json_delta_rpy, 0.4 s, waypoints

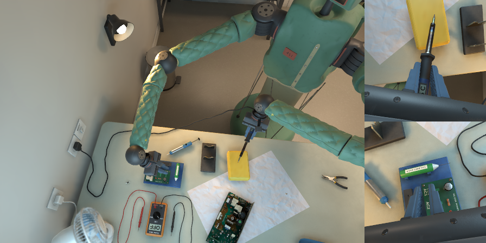R 934 -259 60, -26 51 -82, 89 45 0, 14. L 572 -5 139, 31 5 -95, 16 -99 0, 20. Base. Camera 1157 41 1257, -36 -29 -89, -58 82 -3

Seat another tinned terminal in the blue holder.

{"right": {"position": {"x": -28.5, "y": -41.6, "z": -7.4}, "rotation": {"roll": 0.0, "pitch": 0.1, "yaw": 0.0}}, "left": {"position": {"x": -0.6, "y": -0.8, "z": 0.6}, "grip": 0.00}, "base": {"forward": 0.0, "left": 0.1, "turn_left": 0.0}}
